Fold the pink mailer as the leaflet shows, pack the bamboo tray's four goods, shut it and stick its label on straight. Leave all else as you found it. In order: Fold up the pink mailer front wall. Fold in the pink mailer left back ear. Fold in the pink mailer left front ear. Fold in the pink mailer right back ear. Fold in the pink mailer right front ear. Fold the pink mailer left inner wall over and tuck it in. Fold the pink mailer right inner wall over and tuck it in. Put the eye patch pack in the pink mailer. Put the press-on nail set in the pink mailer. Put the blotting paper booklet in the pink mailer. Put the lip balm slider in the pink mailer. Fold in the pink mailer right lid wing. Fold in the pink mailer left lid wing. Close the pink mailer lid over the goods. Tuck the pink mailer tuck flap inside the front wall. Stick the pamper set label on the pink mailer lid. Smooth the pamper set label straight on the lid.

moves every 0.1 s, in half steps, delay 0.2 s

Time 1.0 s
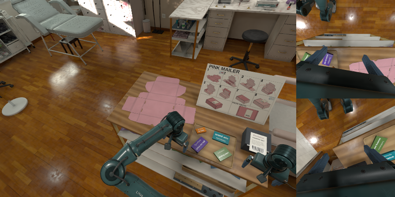C548 R600695298500600501425500566110e643653238 L511686336500600500424501565110e450645295

hold
R500496500 L500496500
R500488500e500488500 L500488500e500488500
R500476500e500474500 L500476500e500474500
R500464500e500464500 L500464500e500464500
R500456500e500458500 L500456500e500458500
R500446500e498452500 L500446500e502452498
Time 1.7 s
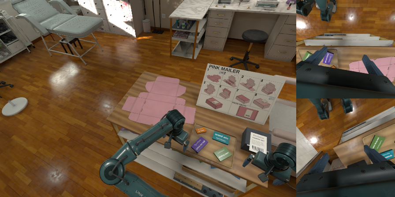C548 R600690298500600501425500566110e643648238 L511681336500600500424501565110e450640295

R500450500e498454500 L500450500e502454500
R500458500e500458500 L500458500e500458500
R500460500e500460500 L500460500e500460500
R500462500e500462500 L500462500e500462500
R500464500e500462500 L500464500e500462500
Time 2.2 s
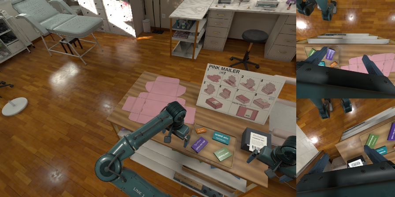C548 R600677298501600501425500566110e643636238 L511668336500600500424501565110e450628295

R500462500e500462500 L500462500e500462500
R500462500e500462500 L500462500e500462500
R500460500e500462500 L500460500e500462500
R500462500e500462500 L500464500e500462500
R500464500e500462500 L500464500e500462500
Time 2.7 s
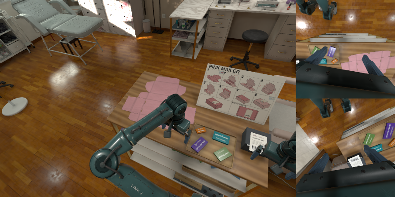C548 R600668298500600501425500566110e643628238 L511659336500600500424501565110e450620295

R500464500e500462500 L500464500e500462500
R500462500e500462500 L500462500e500462502
R500460500e500460500 L500460500e500460502
R500460500e500460500 L500460500e500460500
R500468500e502464500 L500466500e498462500
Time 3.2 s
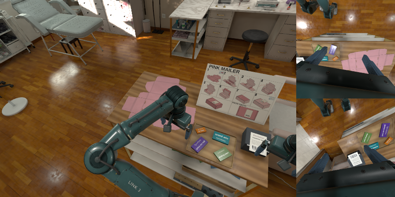C548 R600658298500600501425500566110e643618238 L511649336500600500424501565110e450610295

R500478500e502472500 L500478500e498470502
R500490500 L500490500
L500498500
hold
hold
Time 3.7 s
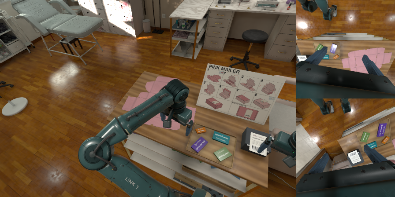C548 R600652298500600501425500566110e643610238 L511643336500600500424501565110e450601295

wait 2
B500501500
B500503501
B500505501
B501508502
B501510502
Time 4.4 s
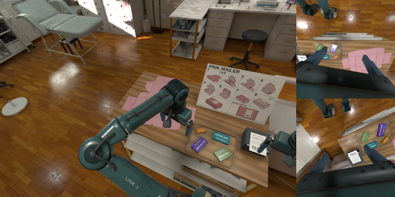C548 R599651298500600501425500566110e642610239 L511642336500600500424500565110e449601296

B501512503
B500514503
B501516503
B501518504
B501521505
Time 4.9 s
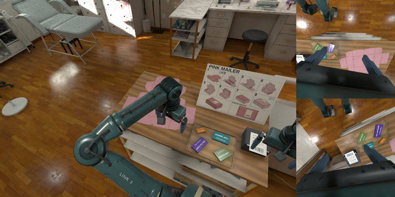C548 R594651303500600501424500565110e637610244 L505642340500600500424500565110e443601299

B501523505
B501524505
B502526506
B502528506
B502530506
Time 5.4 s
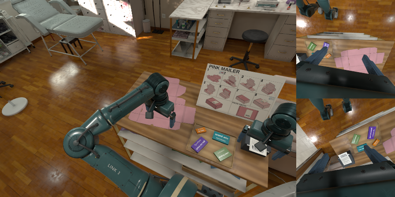C548 R584651312500600501423500564110e628610255 L494642348500600500423501563110e432601306

B501531507
B501532508
B502533508
B502535507
B502537508
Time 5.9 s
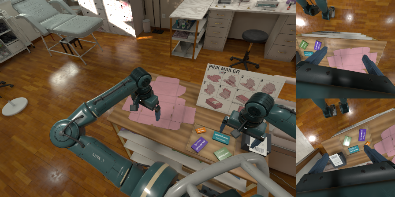C548 R569651325500600501421500562110e614610269 L479642357500600500421501561110e418601315

B502538508
B502538509
B502539509
B502540509
B502540508
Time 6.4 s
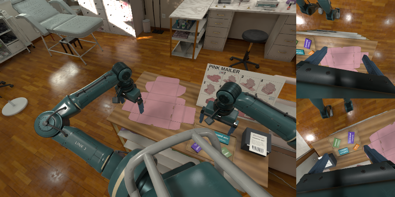C548 R551651340500600501419500559110e598610285 L460642369500600500419501559110e400601325

B502540509
B502541509
B502541509
B502541509
B502541509
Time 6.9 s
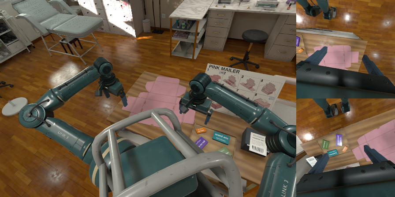C548 R533651353500600501418500557110e583610298 L441642380500600500417501556110e384601333

B502541509
B502541509
B502540509
B502539509
B502538509
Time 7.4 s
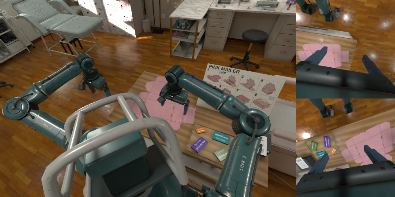C548 R512651368500600501416500554110e564610315 L419642392500600500415501553110e364601343

B502538508
B502537508
B502536508
B502535508
B502533507
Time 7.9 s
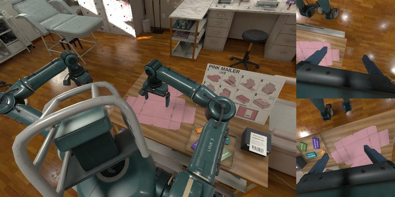C548 R492651381500600501414500551110e546610330 L398642402500600500414501551110e345601351

B501532507
B501530507
B502529506
B502527506
B501525506
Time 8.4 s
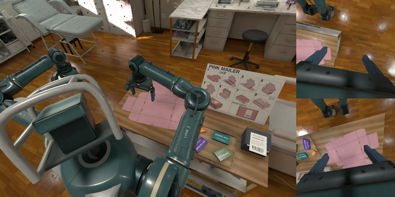C548 R473651393500600501413500549110e527610344 L378642411501600500412501548110e325601359

B501523505
B501521504
B501520504
B501518504
B501515504
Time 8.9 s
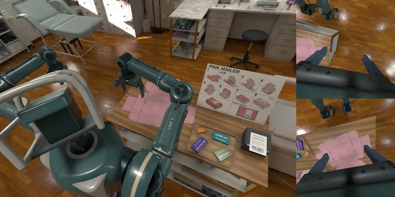C548 R460651400500600501412500547110e515610352 L366642416501600500411501546110e314601363

B501513503
B501511502
B501509502
B500506502
B500504501
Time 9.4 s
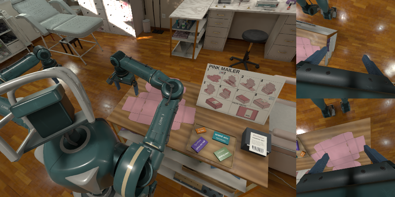C548 R453651404500600501411500546110e510610356 L359642419500600500411501546110e308601365

hold
hold
hold
hold
hold
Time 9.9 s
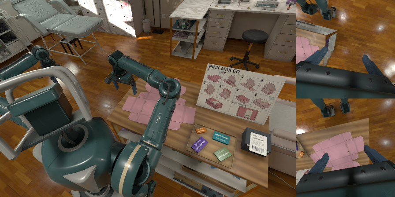C548 R451651405500600501411500546110e508610357 L357642420500600500411501545110e306601366

hold
L500502502500500498500
L500506506500500496500
L499512512498502492500
L499518518498502490500e491530514
L501526522497502486500e489544520
L503532526497504484500e491546522
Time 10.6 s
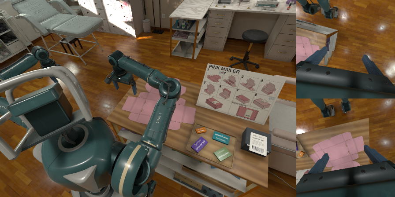C548 R451651405500600501411500546110e508610357 L356644422505600499411505546110e305605367

L507538530497506482500e493554526
L512544535497508480500e495562530
L520554537495510480500e500568538
L528560539495510480500e508572544
L540566540495514480500e514576551
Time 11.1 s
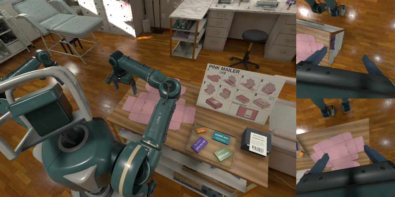C548 R451651405500600501411500546110e508610357 L358654430521598495416521550110e304621375

L554570541495518480500e526580553
L568572539495520480500e533574558
L580576536497522482500e547568562
L595572534499526486500e559564565
L607570527499530488500e571558567
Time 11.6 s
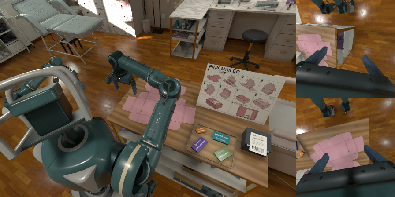C548 R451651405500600501411500546110e508610357 L372673441538591485430539560110e311641390

L617564521500534490500e581548566
L626560514504536492500e589536564
L630554508506538496500e597530558
L630546502508540498500e604518555
L628538498512540501500e606504549
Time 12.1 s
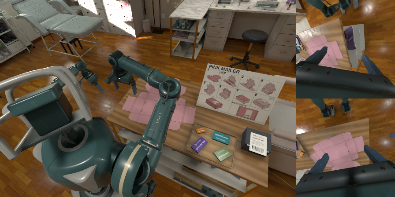C548 R451651405500600501411500546110e508610357 L402691447540588473456544578110e334653408

L622532494516540505500e608496541
L615524491518540507500e607486533
L605518491520540507500e605478527
L596512492522538509500e599474517
L586506492522536509500e594472510
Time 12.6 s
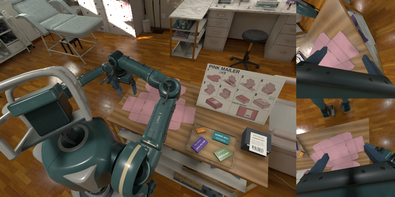C548 R451651405500600501411500546110e508610357 L435700446525592471487533594110e363651418

L576500495524534511500e586468504
L566496499524530511500e580466500
L558492501522528509500e570468495
L550490500520524509500e556472491
L542490502520520509500e550476490
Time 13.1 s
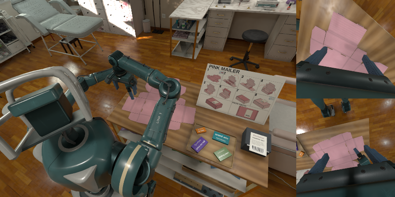C548 R451651405500600501411500546110e508610357 L456700445509598485516514598110e386643419

L532490503518516507500e538480492
L524490503512512505500e530480493
L516492503508508502500
L510496500506506502500
L504498500
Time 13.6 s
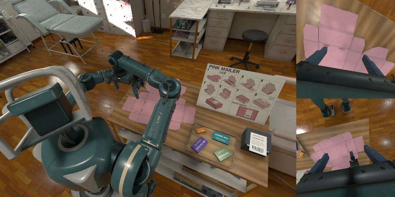C548 R451652405500600501411500546110e508610357 L465698446501600498531501595110e397638417

hold
hold
hold
R524526495500472500491 L508458496500500500496
R550552490500446502483 L514418493500500500491
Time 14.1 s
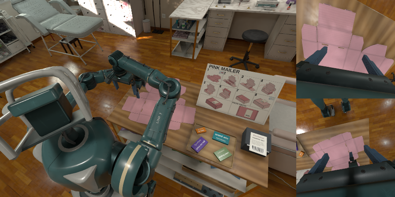C548 R451651405500600501411500546110e508610357 L466697446500600500533500594110e397637417

R563564485500436502500 L523406489
R561562487500434502489 L527422485500498500496
R559562489498434500500e549536472 L541454478
R561562487498434500491 L557490469498500500495
R561562487500434502500 L551532472
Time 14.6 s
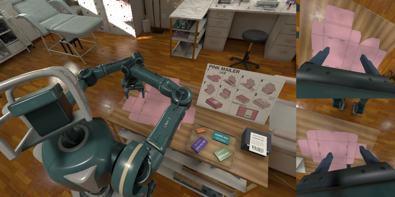C548 R466667402499600500400499491084e522621352 L473678442500600500532500595097e403629415

R561562487500434502492 L533566481500500500496e529530487
R559562489500434500500 L521588489e518538491
R559562489500434500491 L518590491e521540489
R561562487498434502500 L512560495
R561558487498434502492e527524469
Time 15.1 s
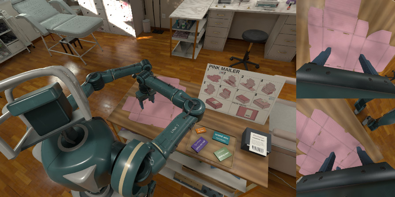C548 R482684399499600499424499435059e533632343 L482695437500600500532500595088e413636410

R559560487500434500500 L500500500
R555558488500440500500
R536538494500462500500
hold
hold
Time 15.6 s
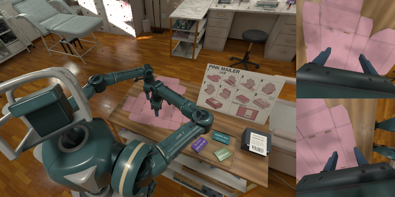C548 R496698396499600497465497406051e538637336 L483698437500600500532500595088e413638410

R498498500500500500500
hold
hold
R488526463 L498540502
R473552425 L496580502
R468564408 L498596500
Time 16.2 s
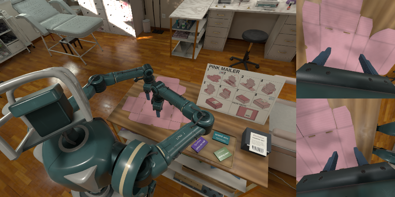C548 R497698396499600498467497405051e539638335 L483698437500600500532500595088e413637410

R470560415e516524465 L498586502
R477564435 L498562502
R486564459 L500538500
R493552480 L500528500
R498532494 L500524500
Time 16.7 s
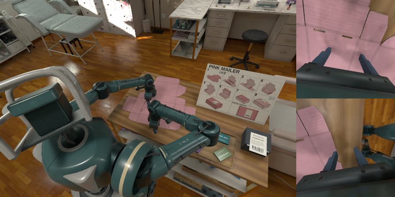C548 R490716375499600498467498406051e543645326 L482719438500600500532500595088e415648407

R500514500 L500514500
hold
hold
hold
hold
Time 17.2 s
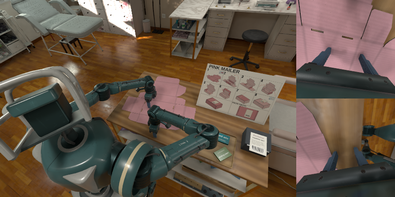C548 R489721374499600498467498406050e543649325 L482721437500600499532501595088e417650406

R505502512 L500518500
R509502522 L500524500
R509506522
R503510512
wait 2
R502496506
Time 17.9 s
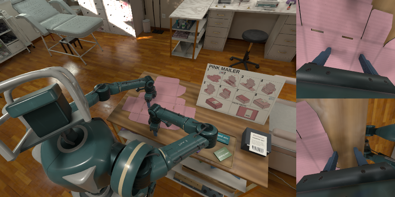C548 R490721376500600498467498406050e543649326 L482721437500600499532501595088e417651405

R502482506
R503466512
R505456518
R509452526
R512452539 L500524500
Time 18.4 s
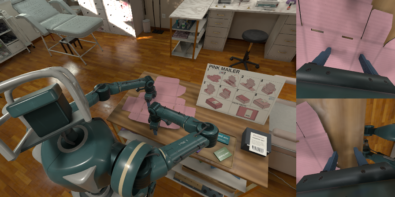C548 R490717376499600497467497406050e543648327 L482721437500600499532501595088e417651405

R516460553e495472518 L500524500502500500500
R521470567
R527484575
R528496579
R527508573
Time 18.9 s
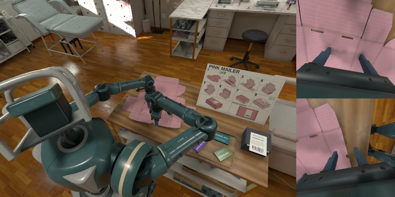C548 R495707390499600497467497406051e540642333 L482721438500600499532501595088e417650405

R523516565502500500503
R521514557
R520506551500500500509
R518498549
R516494545502500500485
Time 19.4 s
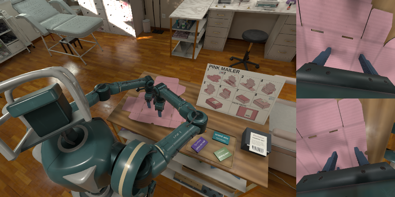C548 R500708407499600497467497406060e534644341 L482721438500600499532501595088e417650405

R505500514
R495508482502500498473e513494487
R490514463502500498500
R490512461502500500476
R490514459502500500500
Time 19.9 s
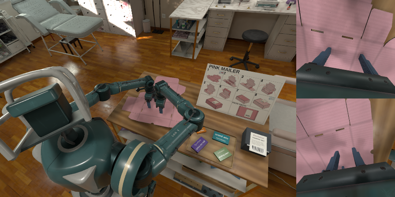C548 R501709407500600499467499405031e534643341 L482721438500600499532501595088e417650405

R490512463
R493508480
hold
hold
R502502502500500500484
